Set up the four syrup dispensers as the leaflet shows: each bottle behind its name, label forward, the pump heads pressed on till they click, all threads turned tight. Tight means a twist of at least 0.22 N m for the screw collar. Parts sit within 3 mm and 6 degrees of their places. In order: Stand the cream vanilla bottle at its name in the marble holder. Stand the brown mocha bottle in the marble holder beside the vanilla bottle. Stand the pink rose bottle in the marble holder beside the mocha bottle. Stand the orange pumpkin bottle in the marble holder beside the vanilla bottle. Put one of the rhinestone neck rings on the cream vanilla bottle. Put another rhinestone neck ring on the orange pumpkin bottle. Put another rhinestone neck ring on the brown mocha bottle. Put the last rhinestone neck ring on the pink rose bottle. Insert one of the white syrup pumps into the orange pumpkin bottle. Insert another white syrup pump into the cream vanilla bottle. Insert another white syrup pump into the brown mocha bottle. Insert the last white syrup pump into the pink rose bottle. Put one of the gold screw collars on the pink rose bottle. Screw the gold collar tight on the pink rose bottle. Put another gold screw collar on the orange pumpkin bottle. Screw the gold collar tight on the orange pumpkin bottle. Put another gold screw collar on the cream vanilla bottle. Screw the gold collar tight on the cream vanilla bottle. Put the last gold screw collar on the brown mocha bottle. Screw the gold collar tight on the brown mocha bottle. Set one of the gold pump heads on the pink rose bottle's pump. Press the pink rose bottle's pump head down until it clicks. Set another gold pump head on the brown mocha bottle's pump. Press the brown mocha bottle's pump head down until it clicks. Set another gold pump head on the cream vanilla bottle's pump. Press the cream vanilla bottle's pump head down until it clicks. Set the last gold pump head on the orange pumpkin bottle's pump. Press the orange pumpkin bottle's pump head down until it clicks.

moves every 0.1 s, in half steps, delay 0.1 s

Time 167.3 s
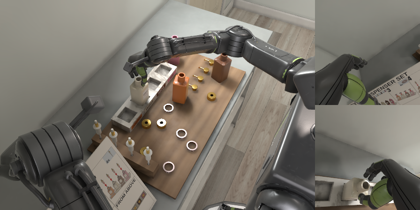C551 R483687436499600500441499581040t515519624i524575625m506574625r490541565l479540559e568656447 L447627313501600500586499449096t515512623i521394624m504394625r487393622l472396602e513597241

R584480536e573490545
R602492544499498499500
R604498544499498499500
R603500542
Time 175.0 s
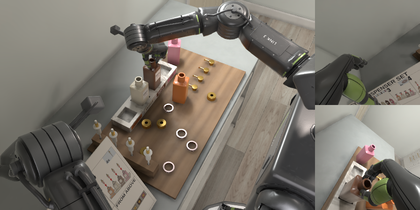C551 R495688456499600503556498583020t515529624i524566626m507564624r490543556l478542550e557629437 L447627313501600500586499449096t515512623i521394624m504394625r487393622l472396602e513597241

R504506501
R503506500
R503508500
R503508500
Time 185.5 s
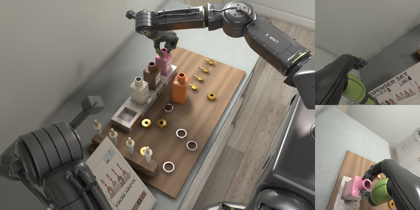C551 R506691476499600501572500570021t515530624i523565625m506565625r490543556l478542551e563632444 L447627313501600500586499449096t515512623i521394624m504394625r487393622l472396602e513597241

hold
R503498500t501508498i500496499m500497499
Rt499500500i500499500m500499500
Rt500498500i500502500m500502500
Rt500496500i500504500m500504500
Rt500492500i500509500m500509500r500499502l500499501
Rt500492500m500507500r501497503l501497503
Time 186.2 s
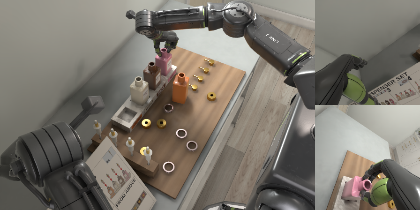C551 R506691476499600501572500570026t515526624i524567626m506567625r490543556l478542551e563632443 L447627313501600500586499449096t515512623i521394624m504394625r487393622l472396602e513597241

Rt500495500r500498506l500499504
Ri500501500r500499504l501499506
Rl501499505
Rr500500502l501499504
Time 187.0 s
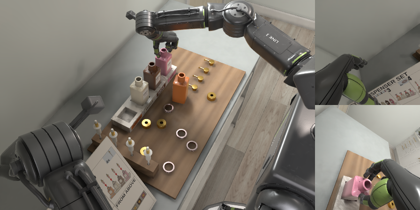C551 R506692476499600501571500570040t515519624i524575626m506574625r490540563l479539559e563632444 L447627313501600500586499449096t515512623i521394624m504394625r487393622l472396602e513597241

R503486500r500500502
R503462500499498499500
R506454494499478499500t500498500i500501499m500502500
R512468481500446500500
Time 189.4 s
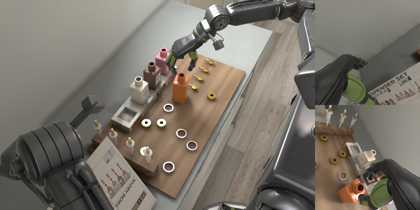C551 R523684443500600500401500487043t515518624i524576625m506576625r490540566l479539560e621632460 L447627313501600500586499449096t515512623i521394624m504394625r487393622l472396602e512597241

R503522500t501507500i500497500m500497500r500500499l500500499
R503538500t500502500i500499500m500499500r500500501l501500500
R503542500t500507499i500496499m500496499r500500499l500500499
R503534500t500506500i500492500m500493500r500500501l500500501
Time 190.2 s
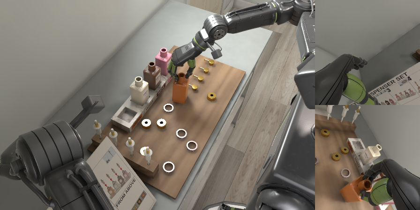C551 R523693443500600500401500487022t515528625i524565626m506566626r490540566l478539560e621635461 L447627313501600500586499449096t515512623i521394624m504394625r487393622l472396602e512597241

Rt501513495i499496497m500497497r500500497l501500497
Rt501514496i499493498m500495498r500500497
Rt501513497i499492498m500493498r500500497l501501497
R501488499500504500500r500500497
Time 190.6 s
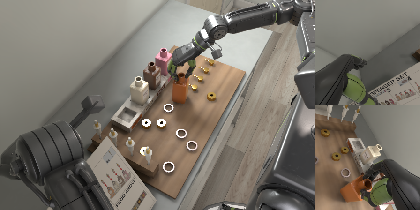C551 R523693443500600500401500487021t515530623i524566625m506567624r490540564l479539558e621635461 L447627313501600500586499449096t515512623i521394624m504394625r487393622l472396602e512597241

R501468499500512500500t501513497i499491498r500500497l500500498
R494450492501526501500t501514496m499493498r500500497l500500498e497474497
R482442478500546500500l500500498
R469444465501560499500r500501497l500501498
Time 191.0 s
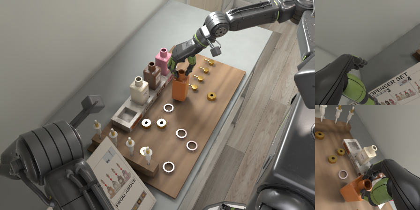C551 R522688443500600500400500497021t515530624i524565625m506566624r490540560l479540555e621632460 L447627313501600500586499449096t515512623i521394624m504394625r487393622l472396602e512597241

R451464450501566499500
R436484437500566500500l500501498
R429496430500566500500r500501499e352454462
R429500427500566500500e347458443
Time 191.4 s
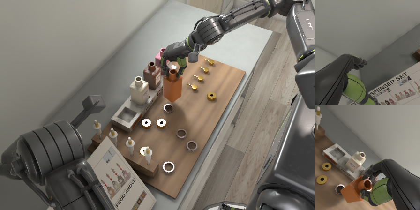C551 R512680433500600500410500543020t515530624i524565625m505566625r490541557l478541552e602623458 L447627313501600500586499449096t515512623i521394624m504394625r487393622l472396602e513597241

R429500427500566500500e351468428
R432498430500566500500r499501499l500501499
R426496438501568501500
R420498454501572501500
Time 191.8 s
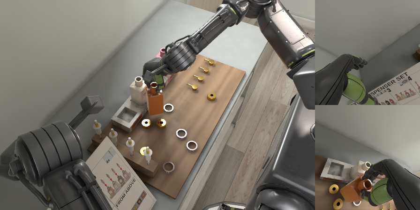C551 R495681417500600499442501582020t515530624i524565625m505566625r490542557l478541551e570616443 L447627313501600500586499449096t515512623i521394624m504394625r487393622l472396602e513597241

R420498485500566500500
R427498516500558500500
R441496530501548501500
R458496527501534501500
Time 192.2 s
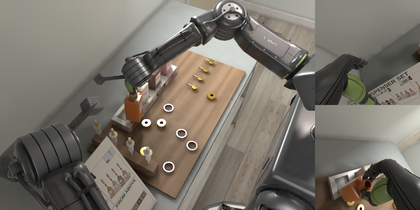C551 R478681413501600499489501599020t515530624i524565625m505566625r490542556l478542551e548621423 L447627312501600500586499449096t515512623i521394624m504394625r487393622l472396602e513597241

R478496518501518501500
hold
R503494503500502503500
R503494503500500503500
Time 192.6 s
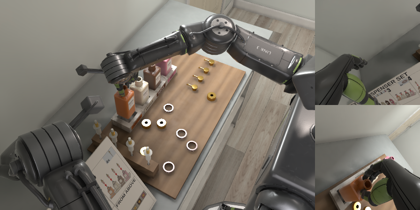C551 R471681416501600500506500600020t515530624i524565625m505566625r490542556l478542551e543625415 L447627313501600500586499449096t515512623i521394624m504394625r487393622l472396602e513597241

hold
R503500500503500500500
R504504498506500500500
R503506497507500498500
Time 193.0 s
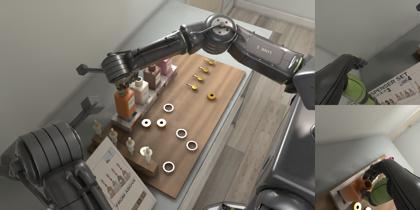C551 R471681417500600501506499600020t515530624i524565625m505566625r490542556l478542551e543625415 L447627313501600500586499449096t515512623i521394624m504394625r487393622l472396602e513597241

R503508497506498497500e491520492
R503508500504498498500e490524496
R503508503503500500500e496518499
R504508501e496516499
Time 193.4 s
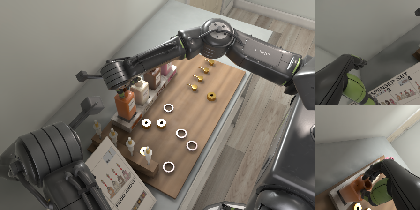C551 R471684416502600505505495600020t515530624i524565625m505566625r490542556l478542551e541628414 L447627312501600500586499449096t515512623i521394624m504394625r487393622l472396602e513597241

R504508498e496518499
R503508500i498491498m501494498r500501500e499514499
R504508501e497516500
R504512501e497518500
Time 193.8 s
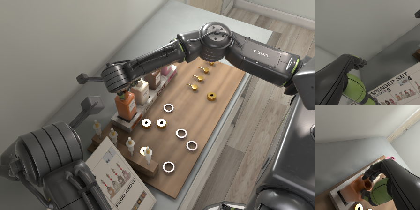C551 R471686416501600506505494600020t515530624i524565625m506565624r490543556l478542551e541631415 L447627312501600500586499449096t515512623i521394624m504394625r487393622l472396602e513597241

R504516501e497522500
R504496501500500500500e500498497
hold
hold
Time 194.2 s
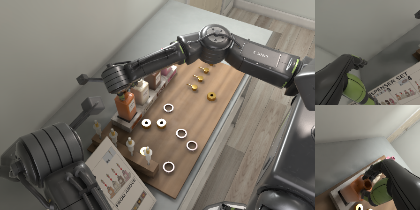C551 R471686416501600506505494600021t515530624i524565625m507565624r490543556l478542551e541632415 L447627312501600500586499449096t515512623i521394624m504394625r487393622l472396602e513597241

hold
hold
hold
R504500501
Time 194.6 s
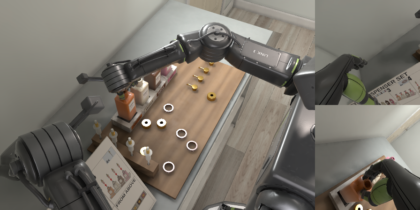C551 R471686416501600506505494600021t515530624i524565625m507565625r490543556l478542551e541631415 L447627313501600500586499449096t515512623i521394624m504394625r487393622l472396602e513597241

R504504501499500499500
R504508501e496520499
R506510500t502515496i498491497
R504514501
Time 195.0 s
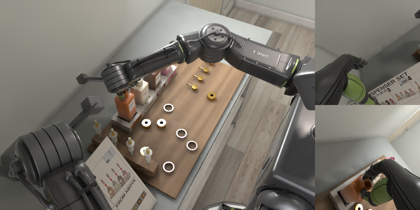C551 R471686416501600506505494600020t515530624i524565625m507565624r490543556l478542551e541633415 L447627312501600500586499449096t515512623i521394624m504394625r487393622l472396602e513597241

R504518501
R504496501500500500500
hold
hold
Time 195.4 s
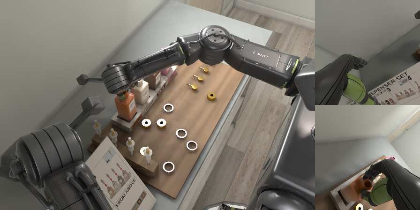C551 R471686416501600506505494600021t515529624i524565625m507565624r490543556l478542551e541634416 L447627312501600500586499449096t515512623i521394624m504394625r487393622l472396602e513597241

hold
hold
hold
R506488503
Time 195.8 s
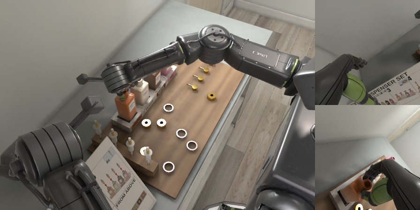C551 R471686416501600506505494600021t515529624i524565625m507565624r490543556l478542551e541633416 L447627313501600500586499449096t515512623i521394624m504394625r487393622l472396602e513597241

R504478504
R503472503
R503474500
R503484500
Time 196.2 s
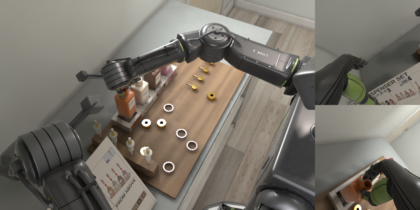C551 R471683417501600506505494600021t515530624i524565625m507565625r490543556l478542551e541632416 L447627313501600500586499449096t515512623i521394624m504394625r487393622l472396602e513597241

hold
R503496500
hold
hold
R504500501496502502500
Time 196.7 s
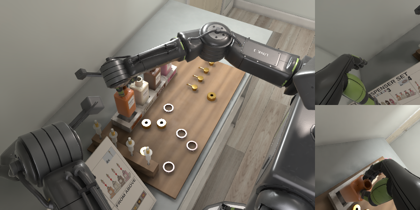C551 R471681416501600506505494600021t515530624i524565625m507565625r490543556l478542551e541631416 L447627313501600500586499449096t515512623i521394624m504394625r487393622l472396602e513597241

R506506500493502502500
R506508500493502502500
R506508500494500503500
R504506501496500502500
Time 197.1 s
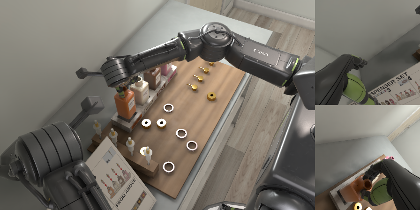C551 R471683416501600502507498600021t515530624i524565625m507565625r490543556l478542551e542632417 L447627313501600500586499449096t515512623i521394624m504394625r487393622l472396602e513597241

R504506501
R504506498499500501500
R503508500
R504508501
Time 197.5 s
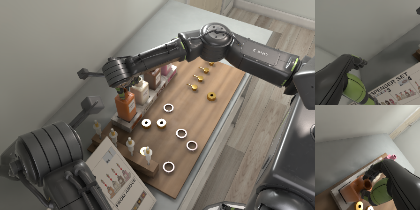C551 R471685416500600500507500600021t515530624i524565625m507565625r490543556l478542551e542634418 L447627313501600500586499449096t515512623i521394624m504394625r487393622l472396602e513597241

R504508501
R504508501
R503506500
R503506500
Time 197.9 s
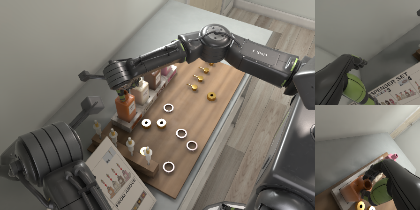C551 R471688416499600500507501600021t515530624i524565625m507565625r490543556l478542551e542635418 L447627313501600500586499449096t515512623i521394624m504394625r487393622l472396602e513597241

R503506500
R504506501
R504506501
R504508501
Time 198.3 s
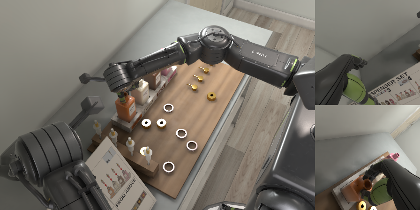C551 R471690416499600500506500600021t515530624i524565625m507565625r490543556l478542551e542636418 L447627313501600500586499449096t515512623i521394624m504394625r487393622l472396602e513597241

hold
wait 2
R504500501t502510497i499494498m500497499
Rt500502500i500499500m500499500
Rt500498500i500502500m500502500
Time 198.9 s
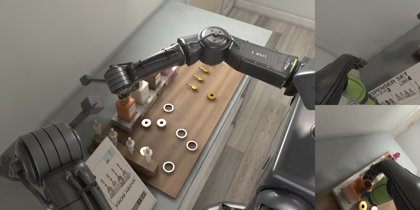C551 R471691416499600500506500600022t515529624i524565625m506565625r490543556l478542551e542637419 L447627312501600500586499449096t515512623i521394624m504394625r487393622l472396602e513597241

Rt500497500i500504500m500504500
Rt500493500i500507500m500507500r500499501l500500501
Rt500491500i500508500m500507500r500498503l500498504
R503498500t500494500i500505500r500497505l500499503
Rr500499506l501499504
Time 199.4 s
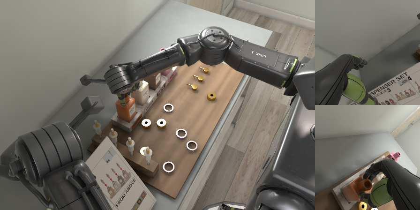C551 R471692416499600500507500600035t515522624i524573625m506572625r490542557l478541552e542637419 L447627313501600500586499449096t515512623i521394624m504394625r487393622l472396602e513597241

hold
Rr500500504l501498504
Rr500500502
Rr500500502l500499503
